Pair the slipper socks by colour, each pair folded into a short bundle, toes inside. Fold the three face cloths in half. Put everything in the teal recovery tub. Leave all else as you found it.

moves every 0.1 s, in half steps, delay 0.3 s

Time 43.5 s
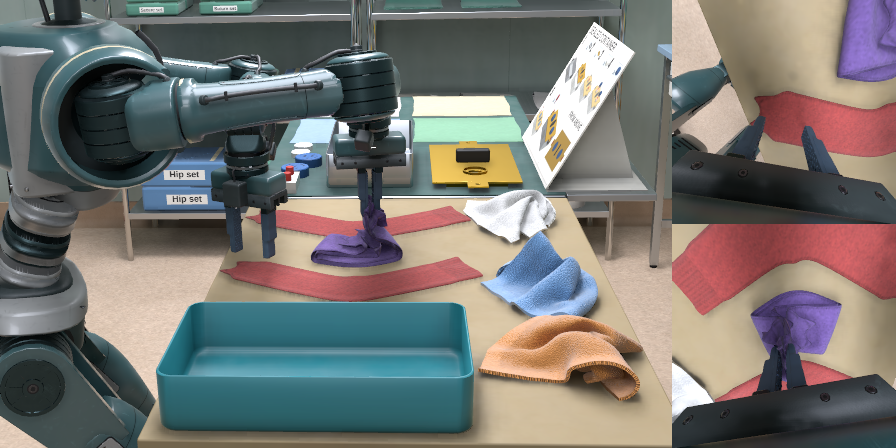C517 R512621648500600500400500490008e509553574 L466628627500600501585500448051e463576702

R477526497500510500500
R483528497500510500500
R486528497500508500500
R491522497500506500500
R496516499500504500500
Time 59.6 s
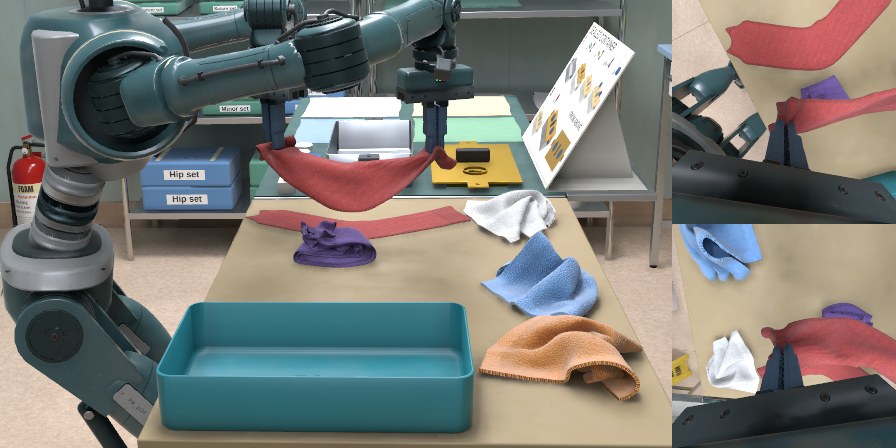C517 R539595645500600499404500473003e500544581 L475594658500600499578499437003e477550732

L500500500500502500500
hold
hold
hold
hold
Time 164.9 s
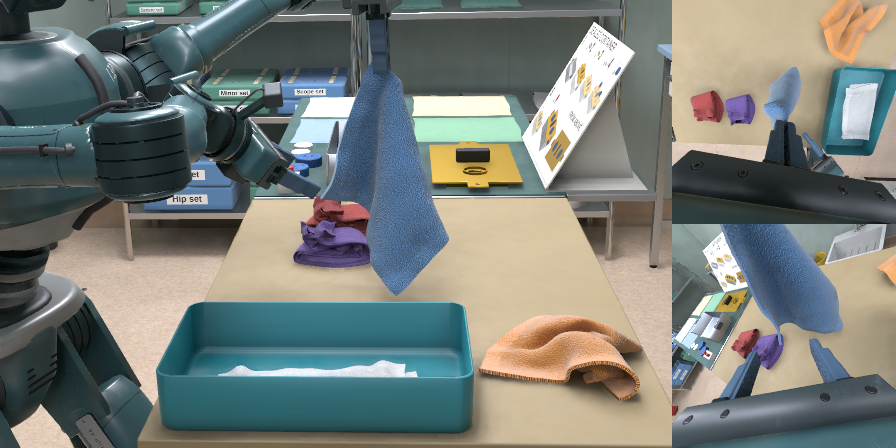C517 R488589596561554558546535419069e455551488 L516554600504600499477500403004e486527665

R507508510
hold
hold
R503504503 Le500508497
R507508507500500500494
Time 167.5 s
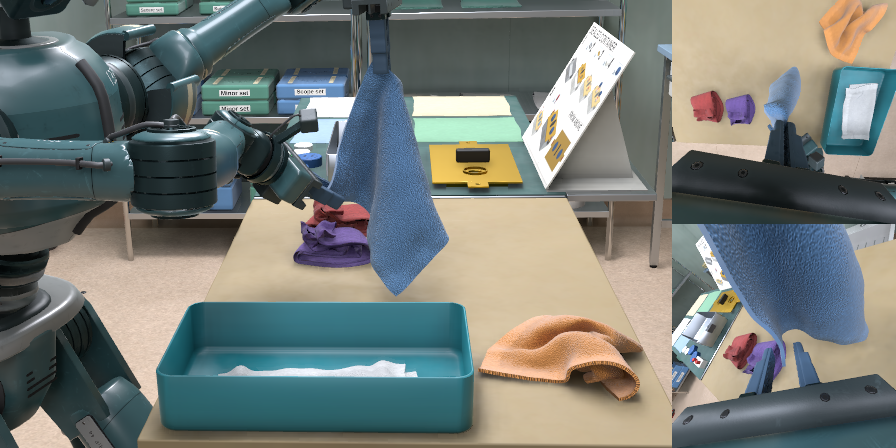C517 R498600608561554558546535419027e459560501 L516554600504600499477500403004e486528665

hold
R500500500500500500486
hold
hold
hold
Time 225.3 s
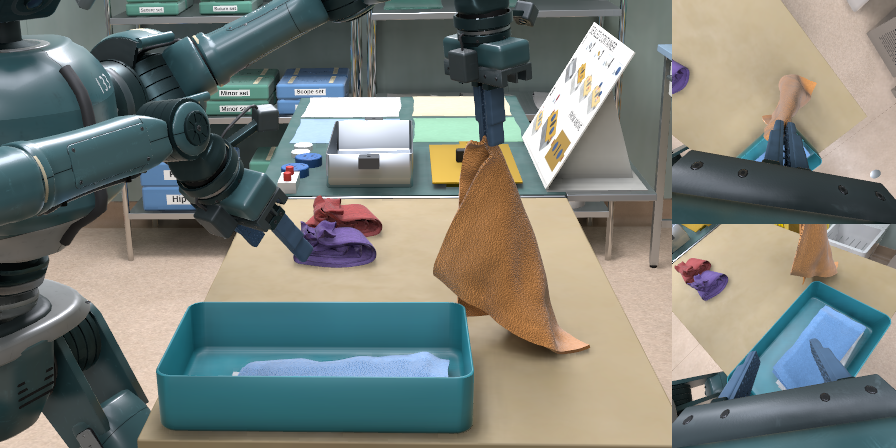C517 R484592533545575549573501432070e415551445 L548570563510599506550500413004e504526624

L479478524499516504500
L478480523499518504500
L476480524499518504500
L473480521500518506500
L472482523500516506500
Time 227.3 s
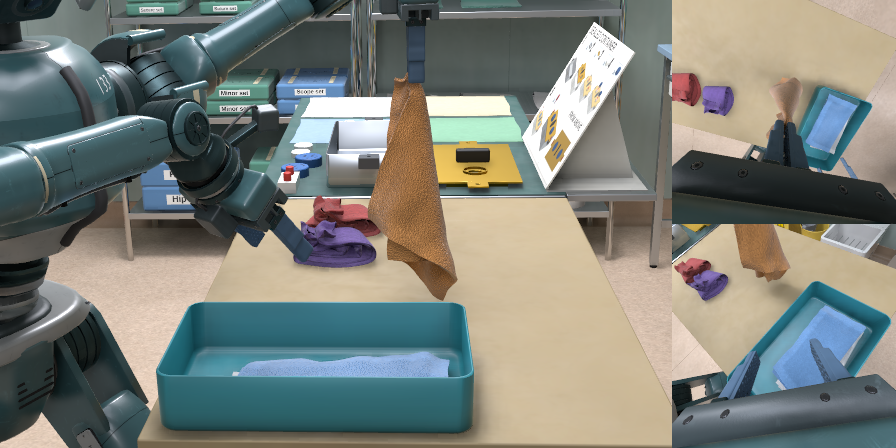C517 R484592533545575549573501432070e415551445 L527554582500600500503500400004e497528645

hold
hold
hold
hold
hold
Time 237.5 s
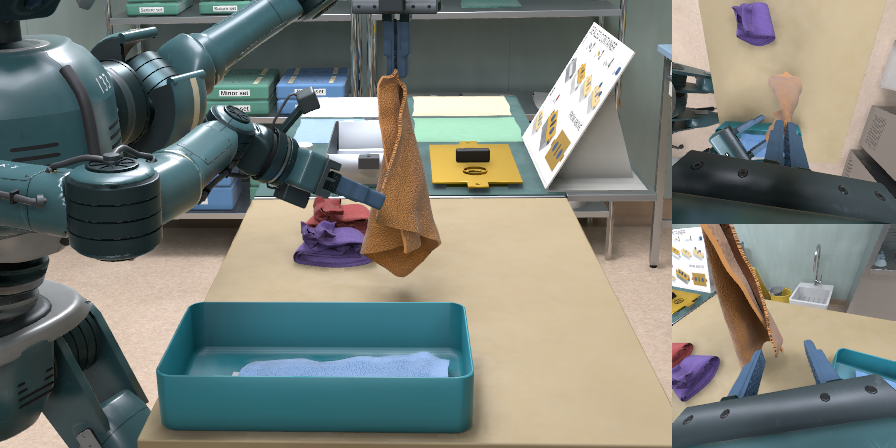C517 R510591575580548535544491411055e448563482 L521554593499600500597501476004e491529654

hold
hold
hold
hold
hold
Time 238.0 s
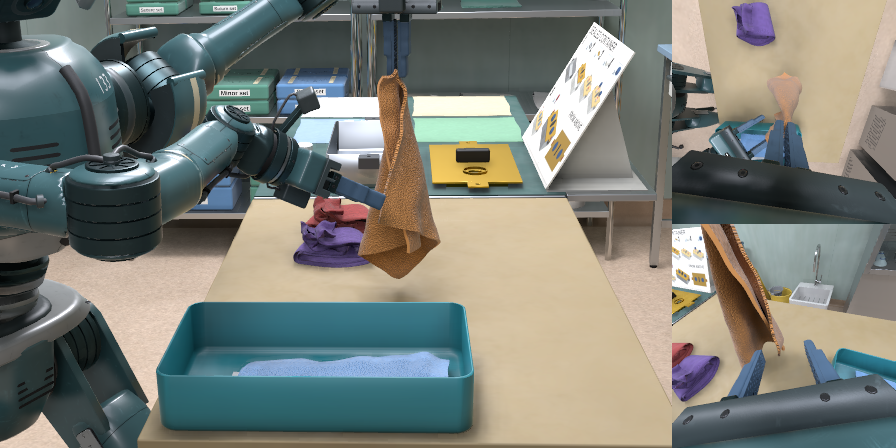C517 R510591574580548535544491411055e448563482 L521554593499600500597501476004e491529654

R501504501
R503510506
R506514508
R509514508499502499497
R510514507
R511516508500500500500
R511514508
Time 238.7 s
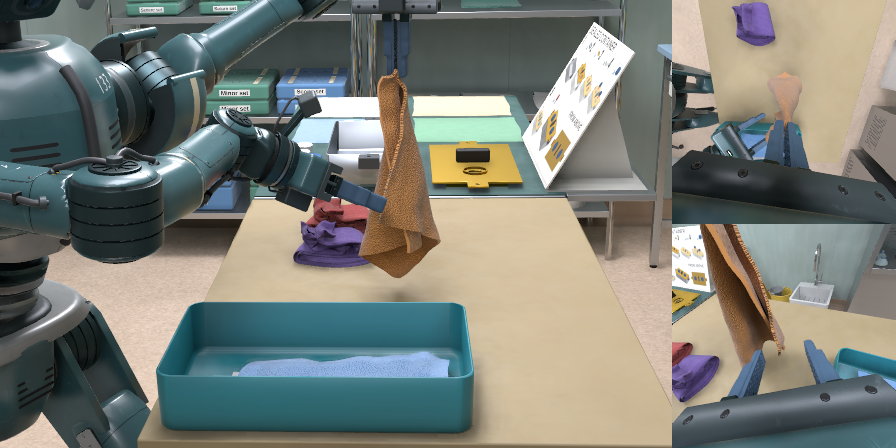C517 R511593576580548535544491411055e449564483 L521554593499600500597501476004e491529654

R511512508500500500495
R513512507
R514512508500500500497
R516512507
R516510507
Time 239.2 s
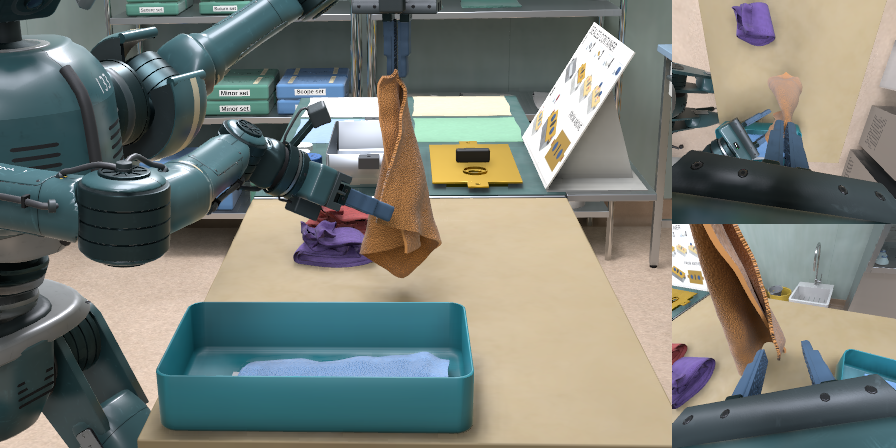C517 R514596578581548535544491411047e450566486 L521554593499600500597501476004e491529654

R514508506
R511506503
hold
hold
R500500500500500500484
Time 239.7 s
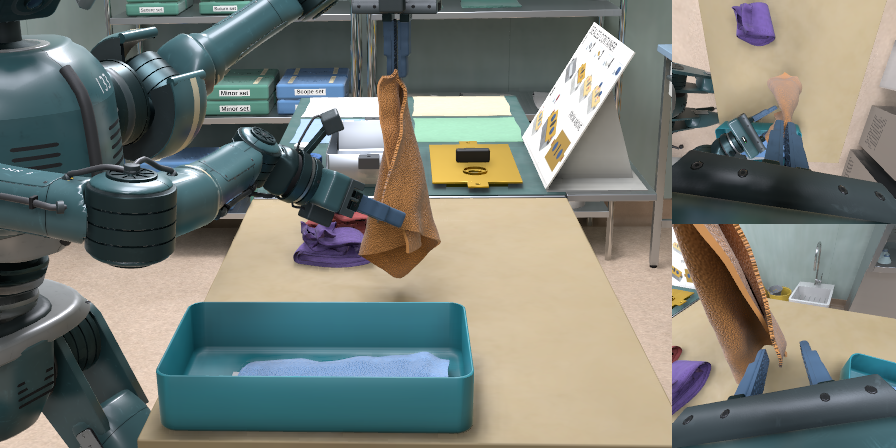C517 R518599580581548534544491411044e450568489 L521554593499600500597501476004e491529654

hold
hold
hold
R500500500500500500486
hold
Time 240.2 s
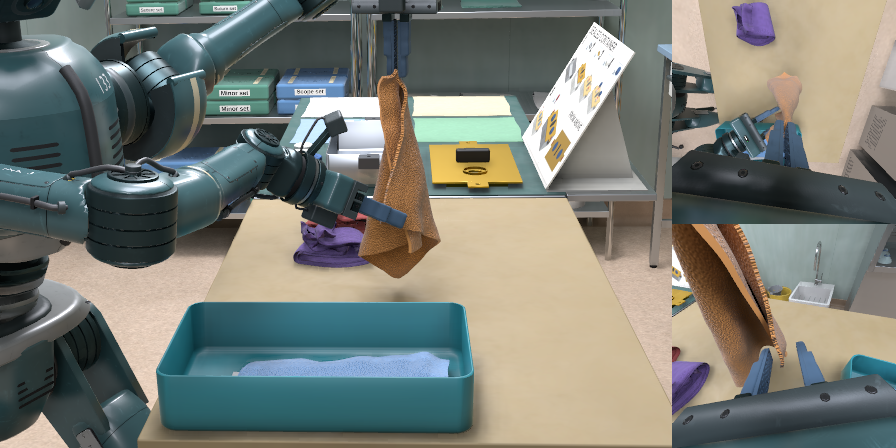C517 R519600580581548534544491411030e451568490 L521554593499600500597501476004e491529654

hold
hold
R500500500500500500486
hold
hold
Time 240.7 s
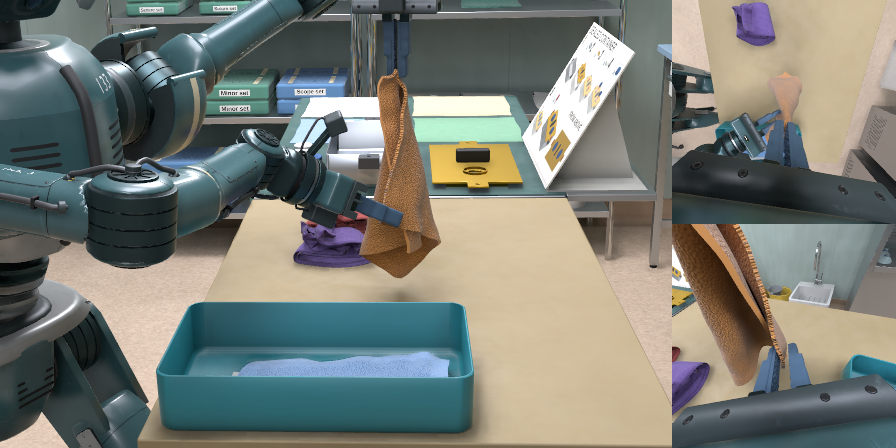C517 R519600580581548534544491411014e451568490 L521554593499600500597501476004e491529654

hold
hold
hold
hold
hold
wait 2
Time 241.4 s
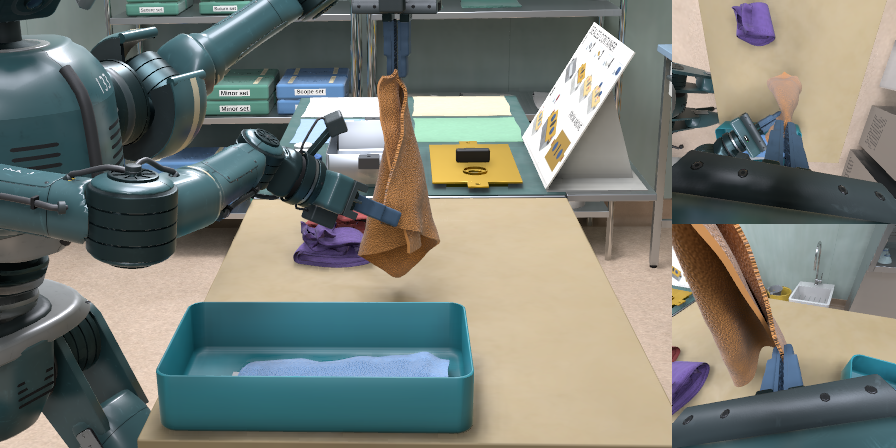C517 R519600580581548535544491411003e451568490 L521554593499600500597501476004e491529654

L500500500500502500500
R497500500500500503500 L499500499500506500500
R494500497 L500500497500512500500
R493498496499502504500 L500500497499516501500
R493500496500502506500 L500500497497518500500
R491500497499502507500 L500500497499522499500
R489498494499504507500 L500500494500526500500
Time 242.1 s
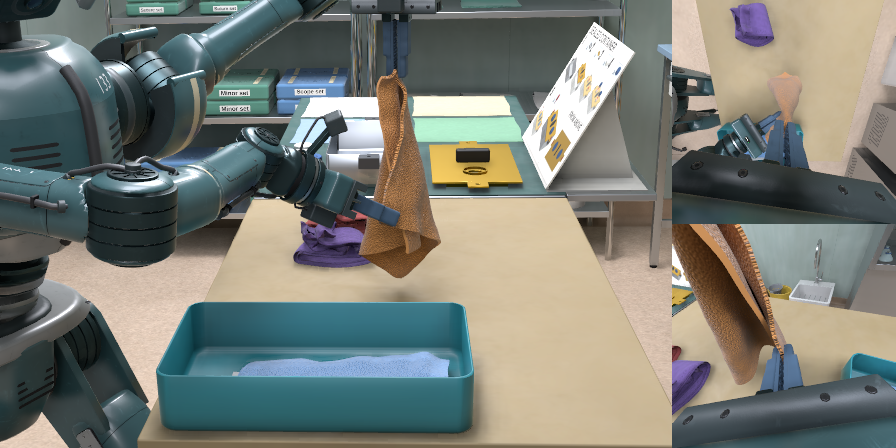C517 R518600580580549535544491411003e450567489 L521554592499600500596501472004e491529654

R486498494499504510500 L499502493500530500500e500496497
R487498493499502510500 L499502493499532501500
R487496493499502510500 L500500494499534501500
R484496493499504510500 L501500493499534501500
R484496493497504511500 L500502492499534499500
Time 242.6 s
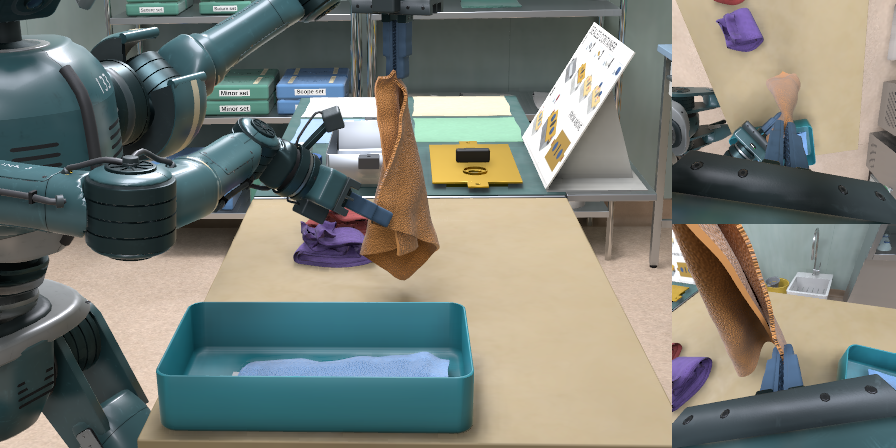C517 R516599578577555532542493410003e451565489 L521554591499600499587500451004e492530654

R484496493497504511500 L499502493499534499500
R484496493499504510500 L499502493499536501500
R482494493499504510500 L501502493499534501500
R483494492499504510500 L501500493497534500500
R482494493499504510500 L500500492497534500500e501498496
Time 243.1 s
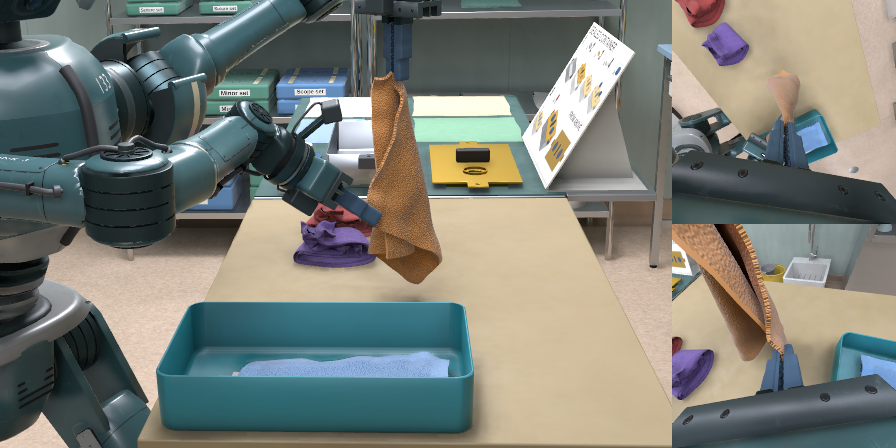C517 R512598576573563528540495409003e451562488 L521555589499600498568500427004e493530653

R483494494497504511500 L499502493499534501500
R482494493499504513500 L499502493500534503500
R482492493499504513500 L499500493500534503500
R480492492497504511500 L500500492499534501500
R479490493497504511500 L500502492499534501500
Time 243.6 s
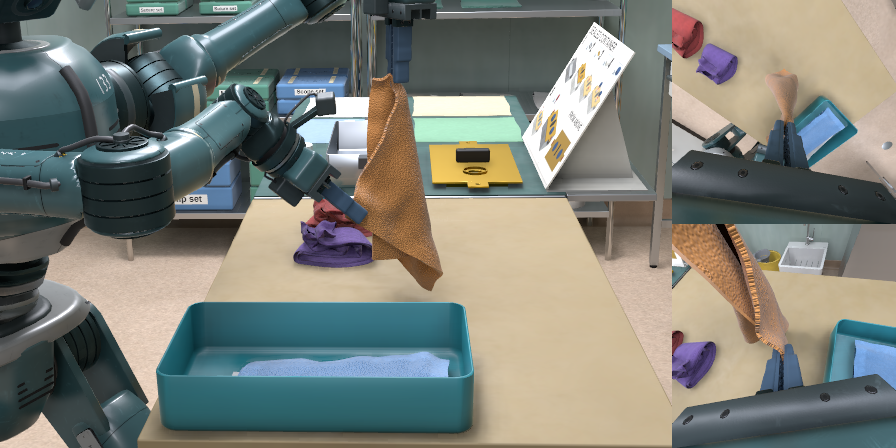C517 R507597574567570525537497407003e450559488 L521555587497600497541499409004e494530652

R480490494499504513500 L500502492500534503500
R479490493499504513500 L500502492500534503500e503494491
R479488493499504510500 L500502492500534503500
R480490494499506510500 L500500494499532501500
R486494497499504507500 L499500496500520500500
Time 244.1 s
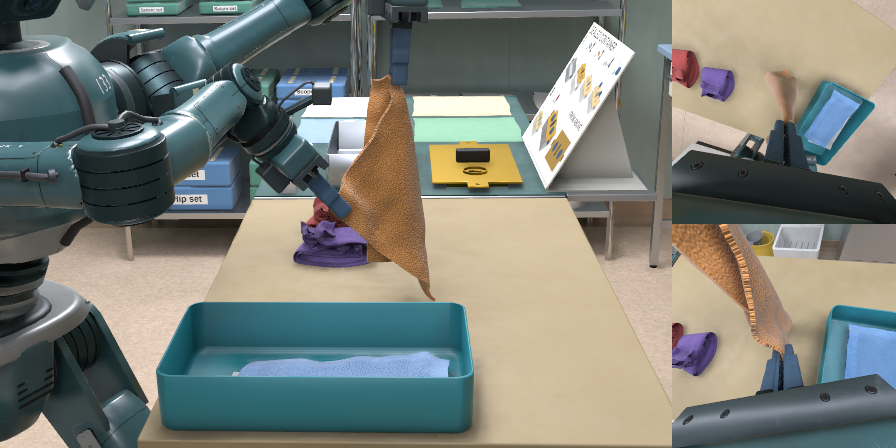C517 R502594572560577521534499406003e450556488 L521555585494600498510498401004e495531649

hold
L500500500
L500500500500500500500
hold
hold
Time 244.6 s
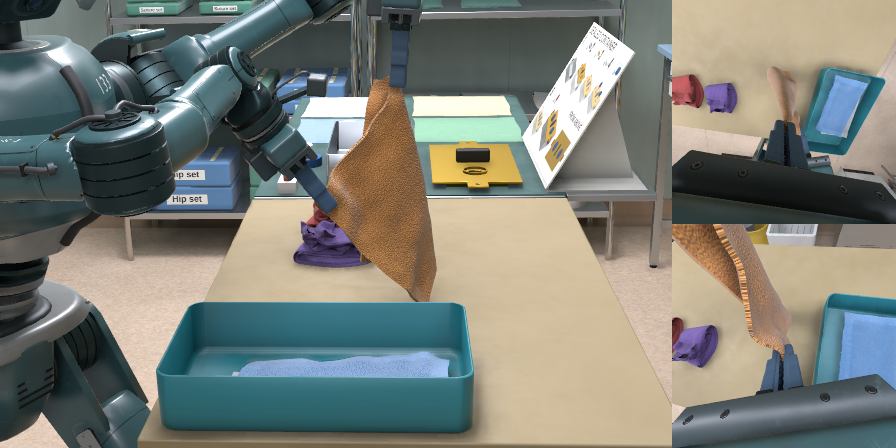C517 R498592571555581519532500405003e450554488 L521556584492600499489498401004e496530648

hold
hold
R491494497500502506500 L501500496499514501500
R483488494499504510500 L501502493500528503500
R479484493499504513500 L500502492500534503500e503490489
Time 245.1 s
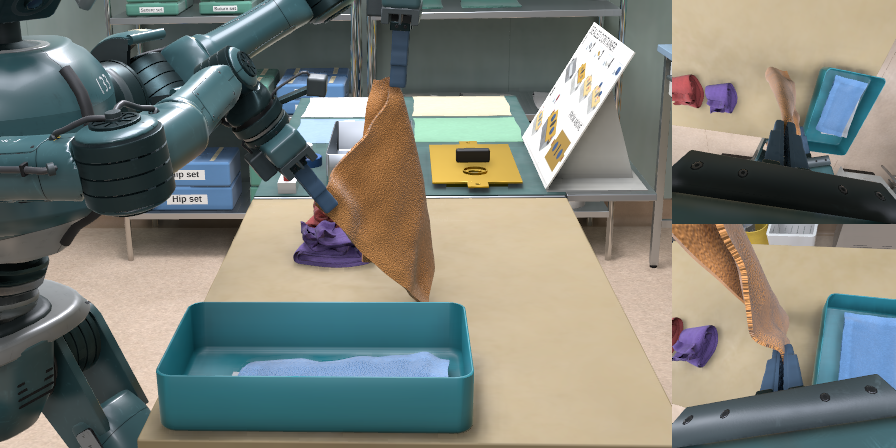C517 R498592571555581519532500405003e450554488 L521556584492600499489498401004e496530648

R477484494497506514500 L499502490500536503500e497482489
R477482494497506514500 L499500490501534504500e499484487
R476480496497506514500 L499502490501534504500e501486484
R475478495499506516500 L500502492501534504500e500484486
R476478496499504516500 L500502492501534504500
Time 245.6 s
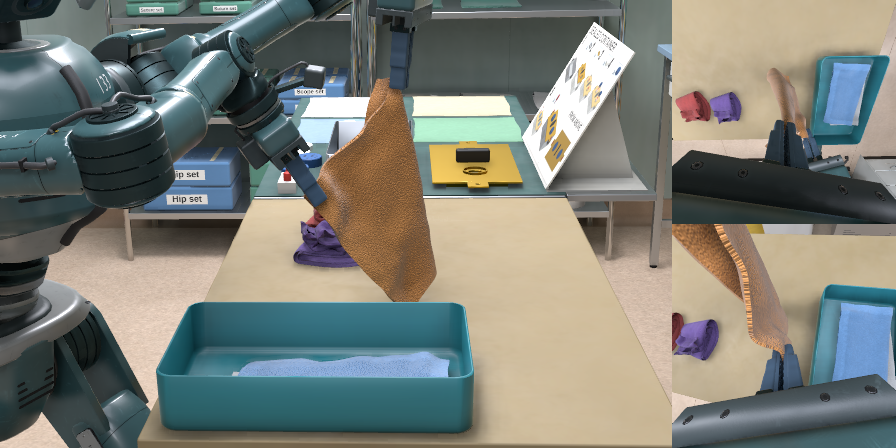C517 R494589570548586516529502404003e450552489 L521556582490599501466497406004e497528645

R477476494497504514500 L500500489501534504500e500486483
R477474494497506514500 L500502489501534504500e497482483
R477474494497506517500 L500502489500534503500e500486483
R479472496497506517500e497474509 L500502489503534503500
R482472496497506517500e494460511 L500502489503534503500
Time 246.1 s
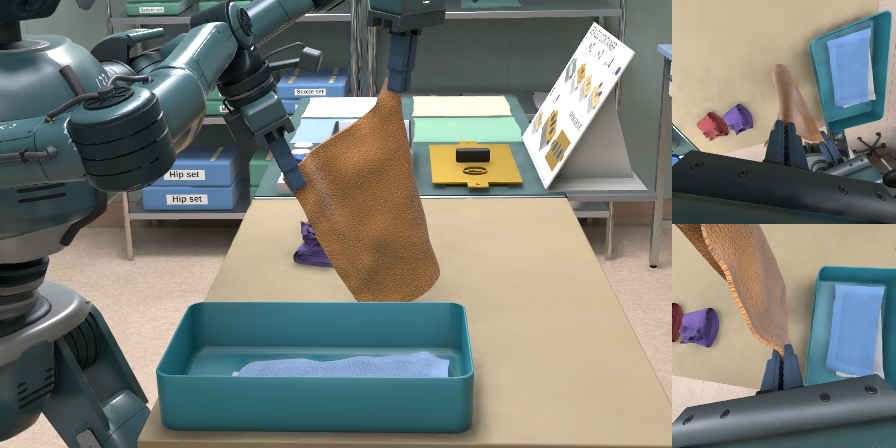C517 R487584569537592512525503403003e450548490 L521557580487599506439496421003e497525641

R480470494496506518500e490452510 L499502487503534503500e503490480
R479468496496508521500e489450511 L499502487503534503500e498484479
R480464494496508521500e487450513 L500502486503534503500e500486477
R483464494497508520500e486454514 L501502484503534503500e504492476
R486464494496508521500e486456517 L500504483503534503500e505494475
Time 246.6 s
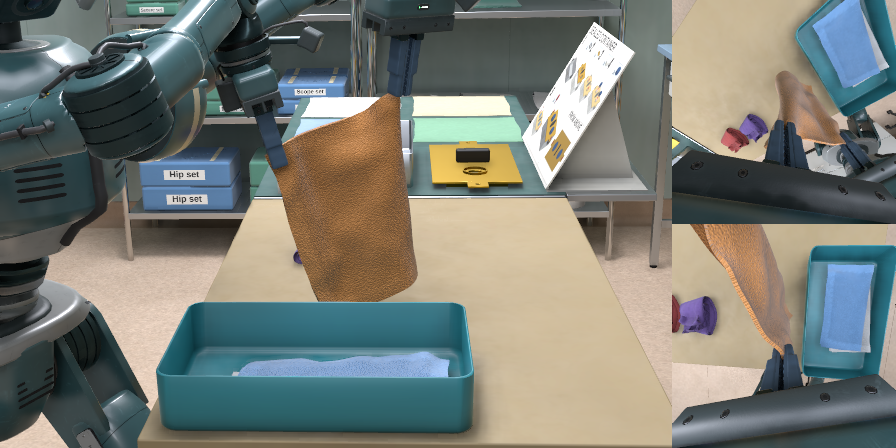C517 R482576567522597508519503402003e449539493 L521557576487598512417495444003e498522636

R490464493496508524500e486460523 L500504483504532501500e501488476
R493464493497508525500e487462527 L498504484504528501500e496482476
R493468493496508524500e487468527 L498502484504524501500e497486477
R493470493496508521500e489472528 L498502484503520503500e503494480
R494474494496508518500e492478526 L500502486501518501500
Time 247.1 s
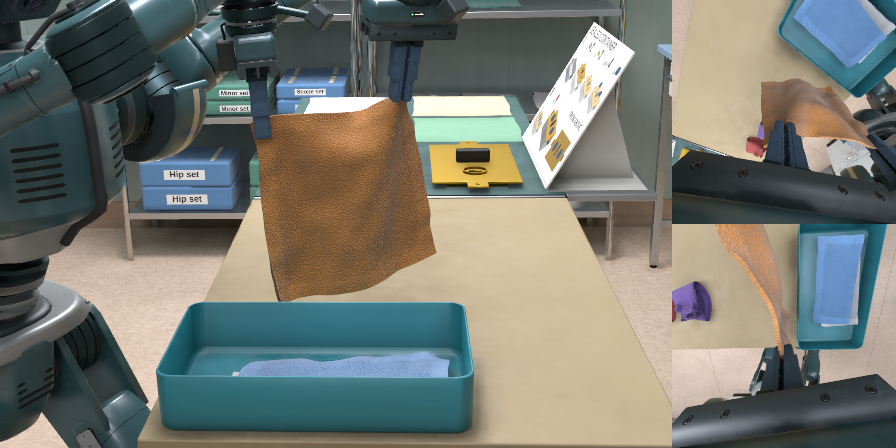C517 R478566566503600503511502401003e445527497 L521558572489598519404494472003e498519630

R496480496497506517500e494486523 L500502489501516501500
R499484496499504513500e496488518 L500502492503512500500
R499488496497504509500e496490513 L500502492503508500500
R499494499499502504500e497494509 L500500494500504500500
hold
